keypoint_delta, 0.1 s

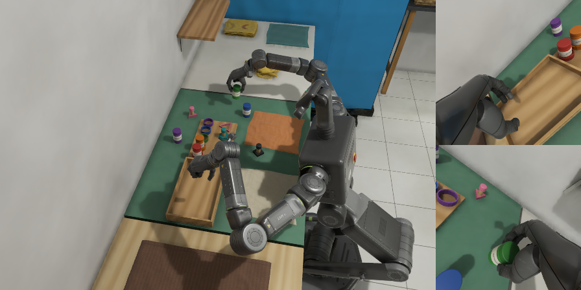R 83 1221 1618, 0 100 0, -95 0 31, 33, tips 15 21 124, 24 69 126, 7 68 125, -10 42 56, -22 42 51. L -68 1156 982, 0 100 0, 92 0 -39, 38, tips 15 -21 124, 24 -73 125, 6 -74 125, -10 -41 66, -22 -39 59. Base. Camera 1327, -1 71 71, 100 1 0

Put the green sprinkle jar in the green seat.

R480480467486501505514501495t502518496i498491497m500492497r500502499l500500500 L500500500496500501504500498t500500500i500501500r500500499l500500500
